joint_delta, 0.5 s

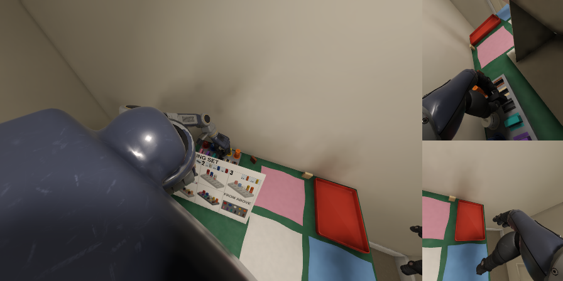R joints 59 57 -62 119 44 -98 34, 461 -239 377, 0 0 -100, 100 0 0, 96, tips 15 -12 123, 21 106 124, 4 106 125, -13 107 122, -28 104 102. L joints 85 69 -117 74 119 -49 -87, 398 372 114, -1 -2 -100, -52 85 -1, 9, tips 15 -35 124, 24 -59 125, 6 -60 125, -10 -43 56, -22 -42 51. Torso joints 728. Base. Head 52 52. Camera 79 60 802, 38 48 -79, 79 -62 0

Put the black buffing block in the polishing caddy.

L502481501483497499482491t501487496i499506498m500506497r500501500l500500500 B500500500
